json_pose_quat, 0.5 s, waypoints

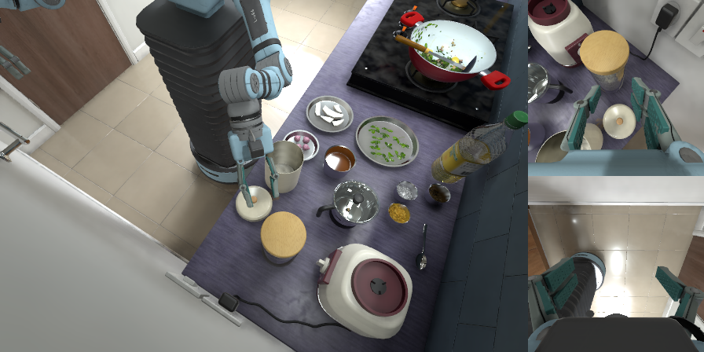R 521 -387 156, 0 0 -100, 0 -100 0, 120. L 507 543 199, 44 46 -77, 72 -69 0, 50. Camera 691 658 715, -39 -23 -89, -50 87 0
{"right": {"position": [0.521, -0.387, 0.156], "rotation": [0.000, -1.000, 0.000, 0.001], "gripper": 0.120}, "left": {"position": [0.507, 0.543, 0.199], "rotation": [0.134, -0.865, -0.368, -0.314], "gripper": 0.050}}

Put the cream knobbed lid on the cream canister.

{"right": {"rotation": [0.000, -1.000, 0.000, 0.000]}, "left": {"position": [0.471, 0.490, 0.163], "rotation": [0.123, -0.874, -0.363, -0.297]}}
